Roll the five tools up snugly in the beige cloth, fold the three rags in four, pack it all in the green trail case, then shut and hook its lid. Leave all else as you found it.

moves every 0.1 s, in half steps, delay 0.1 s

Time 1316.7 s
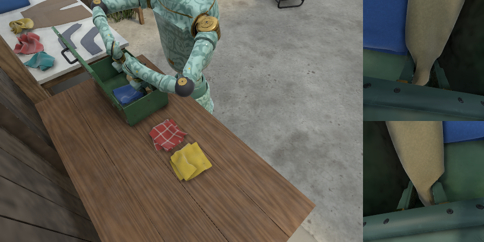C554 R418710492519597517427526437030e381635547 L448709455520596518573474563030e500657409

hold
hold
hold
hold
hold
hold
R502500501
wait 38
R502498501500500500510 L502500501499500502510
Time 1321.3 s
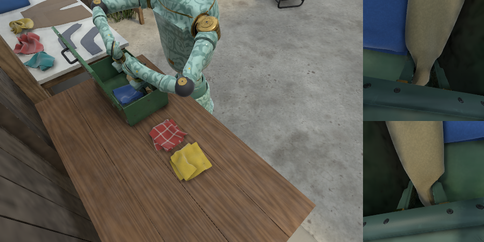C554 R418710492519597517427526437030e381635547 L448709455520596518573474563030e500657409

hold
L500500500500500500500
R500500500
hold
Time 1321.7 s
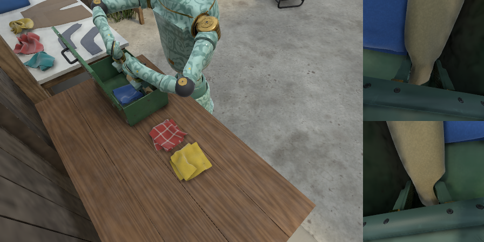C554 R418710492519597517427526437040e381635547 L448709455519597517573474563040e500657409

L502498501
hold
hold
hold
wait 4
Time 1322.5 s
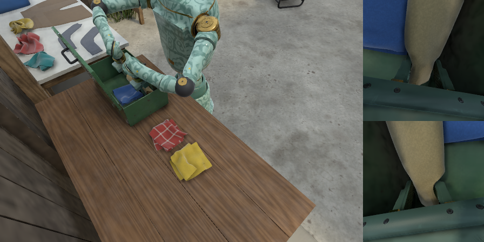C554 R418710492519597517427526437040e381635547 L448709455519597517573474563040e500657409

hold
hold
hold
hold
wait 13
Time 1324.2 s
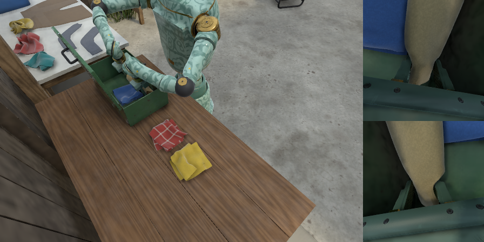C554 R418710492519597517427526437040e381635547 L448709455519597517573474563040e500657409

hold
hold
hold
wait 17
R500498500500500500512 L499500502500500500512
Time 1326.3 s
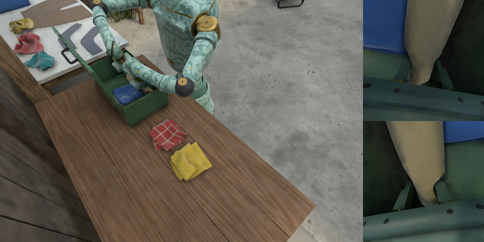C554 R418710492519597517427526437040e381635547 L448709455519597517573474563040e500657409

hold
L502498501
R502500501
R502500501500500500512 L502498501500500500512
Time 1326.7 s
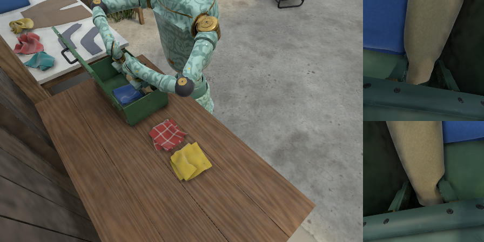C554 R418710492519597517427526437052e381635547 L448709455519597517573474563052e500657409

L500500500
R506498505500500500500
hold
hold
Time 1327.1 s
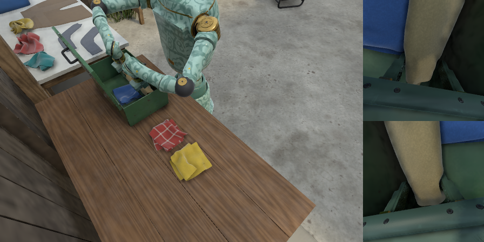C554 R417710491519597517426525437063e381635547 L447709454519597517573474563063e500657409

hold
R502482501 L500482500
R499462497 L495462497
R495440493 L490442493
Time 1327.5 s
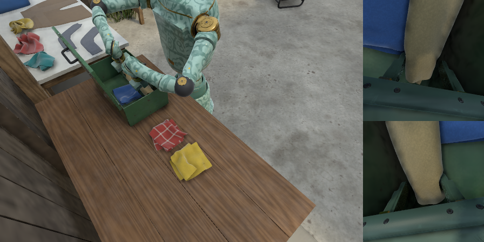C554 R417707491519597517426525437064e381634547 L447707454519597517573474563064e500656409

R488432489500500500500 L488432489500500500500
R486428488498504504500 L485426486496500503500
R487426491495508506500 L487424487492498507500
R488424492493510510500 L488422487490496511500
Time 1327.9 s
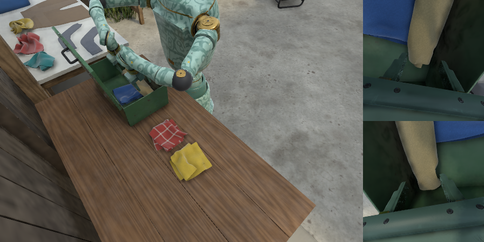C554 R415693489518597515425523438064e381626547 L444692451518597515574477563064e498645407

R488424492491510513500 L491422487489496512500e501448494
R490428493491512513500 L492426485487496513500e504452496
R488432492491514513500 L496434487487496512500
R488438494494520512500 L507442486489484508500
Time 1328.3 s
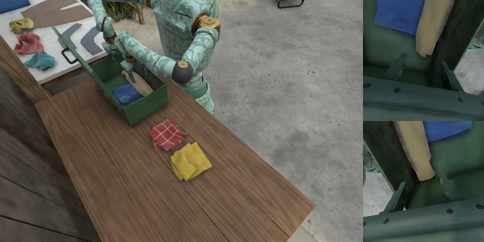C554 R412677487510599507418512444064e382616551 L442676448508599507573490567064e498634405

R488448494495528509500 L519450480493472505500
R486454493496534507500 L532456472494466504500
R484458492497538505500 L545458464496464503500
R485464495497536505500 L553464462496466503500
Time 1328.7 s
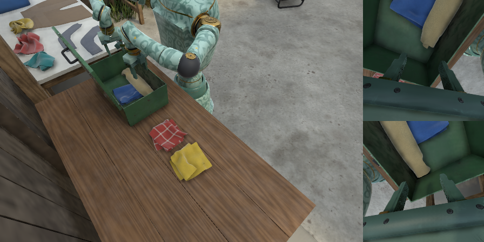C554 R409666485504600503407504463064e383609553 L447666443503600502558496581064e504624403

R487470495498532504500 L556474461496470503500
R490478497500524504500 L550482467497476501500
R493486496500518504500 L539488475497482501500
R496494498499510502500 L522494487
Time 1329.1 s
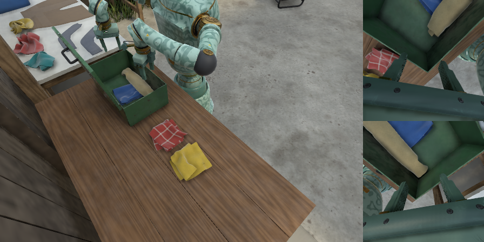C554 R406661484501600501401501483064e384606554 L458661436500600501540499592064e519619400

hold
R499500502
hold
hold
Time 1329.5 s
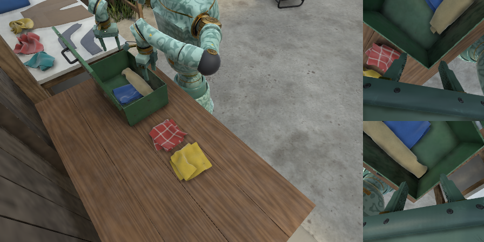C554 R405660484501600500401501486064e384606554 L460660435500600500538500592064e523618400

B500506500
B501516499
B502527499
B502538499
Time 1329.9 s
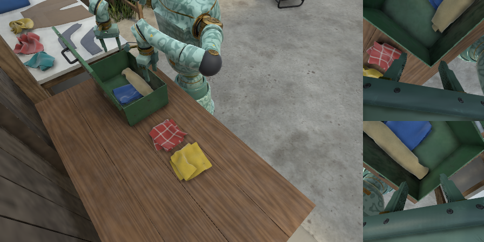C554 R408660481501600500401501486064e386606551 L462660431500600500539500592064e524618397

B502546498
B503552498
B503556498
L501500498 B503558498
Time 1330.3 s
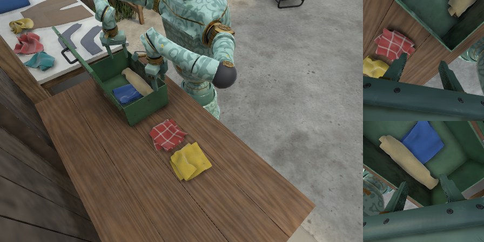C554 R419660464501600500401501487064e396606536 L473660415500600500539500592064e534618382

B503557498
B503553499
B503547499
B503539499
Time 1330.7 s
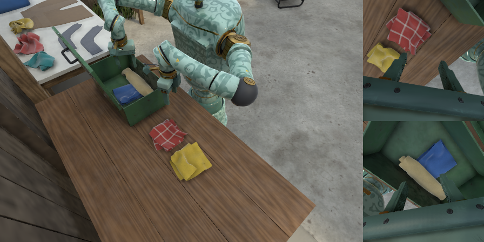C554 R433660445501600501401501487064e410606517 L486660395500600500539500592064e547618362

B502529499
B501518499
hold
hold
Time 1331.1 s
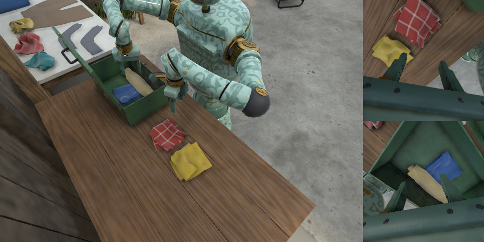C554 R439660436501600501401501488064e418606507 L492660386500600500540500592064e554618351

hold
hold
hold
hold
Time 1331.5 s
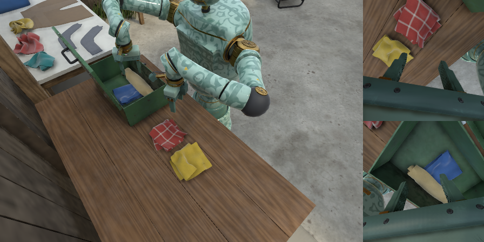C554 R438660437501600501401501488064e418606507 L492660386500600500540500592064e554618351

hold
R507500481500510500494 L503500504500492500492
R514500460500520500500 L508504506500482500500
R520502443500528500500 L510510507500474500500
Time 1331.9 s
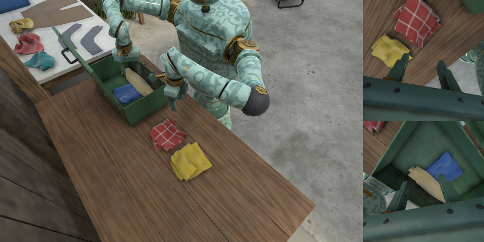C554 R439660434501600501400501493058e418606505 L492660387500600500536500593056e554618351

R525502434499534502500 L508514511500470500500
R525504429499538502500 L506518514500468500500
R525506429499540502500 L505520516500466500500
R525510432497540501500 L503526515500466500500
